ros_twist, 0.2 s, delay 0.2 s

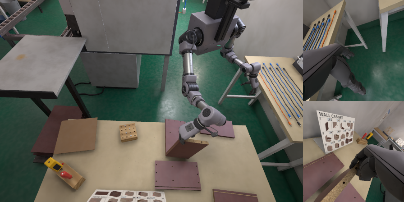R 582 -544 1048, 4 -2 -100, -13 -99 1, 0, tips -4 46 118, 21 52 122, 5 46 64, -12 43 55, -28 41 51. L 337 355 827, -21 -3 -98, -97 -13 21, 96, tips 15 12 123, 26 -104 125, 5 -106 125, -16 -106 122, -40 -102 103. Base. Camera 796 -880 1855, -54 29 -79, 43 90 3

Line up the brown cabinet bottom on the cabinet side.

right_twist: {linear: {x: -0.008, y: -0.019, z: -0.002}, angular: {x: 0.03, y: 0.00, z: -0.11}}
right_gripper: {position: 0.000}
right_thumb: {thumb_x: 0.000, thumb_y: 0.000, thumb_z: 0.000}
right_index: {index_x: 0.000, index_y: 0.000, index_z: 0.000}
right_middle: {middle_x: 0.000, middle_y: 0.000, middle_z: 0.000}
right_ring: {ring_x: 0.000, ring_y: 0.000, ring_z: 0.000}
right_little: {little_x: 0.000, little_y: 0.000, little_z: 0.000}
left_twist: {linear: {x: 0.000, y: 0.000, z: 0.000}, angular: {x: 0.00, y: 0.00, z: 0.00}}
left_gripper: {position: 0.096}
left_thumb: {thumb_x: 0.000, thumb_y: 0.000, thumb_z: 0.000}
left_index: {index_x: 0.000, index_y: 0.000, index_z: 0.000}
left_middle: {middle_x: 0.000, middle_y: 0.000, middle_z: 0.000}
left_ring: {ring_x: 0.000, ring_y: 0.000, ring_z: 0.000}
left_little: {little_x: 0.000, little_y: 0.000, little_z: 0.000}
cmd_vel: {linear: {x: 0.000, y: 0.000}, angular: {z: 0.00}}
